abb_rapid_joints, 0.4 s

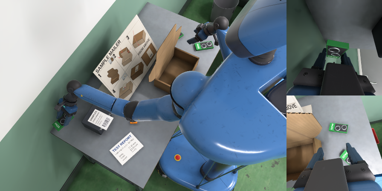R joints 12 -2 129 19 -96 -27, 493 -229 933, 53 22 -82, 38 -93 0, 76. L joints 31 33 65 -37 -84 -110, 524 634 868, -12 62 -78, -98 -19 0, 49. Torso joints 654. Base. Camera -151 542 2180, 37 -23 -90, -58 -81 -3
T_ROB_R: MoveAbsJ [11.9,-2.0,129.0,18.9,-96.2,-26.9], vmax, fine, tool0;
T_ROB_R: g_MoveTo 76.0;
T_ROB_L: MoveAbsJ [30.8,32.9,64.9,-36.7,-83.9,-110.4], vmax, fine, tool0;
T_ROB_L: g_MoveTo 48.6;
Set_torso [654.4];
Set_base [0.0,0.0,0.0];

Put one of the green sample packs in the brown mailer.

T_ROB_R: MoveAbsJ [12.0,-2.0,128.9,19.0,-96.2,-27.0], vmax, fine, tool0;
T_ROB_L: MoveAbsJ [37.8,32.6,65.7,-34.8,-80.2,-116.3], vmax, fine, tool0;
T_ROB_L: g_MoveTo 40.8;
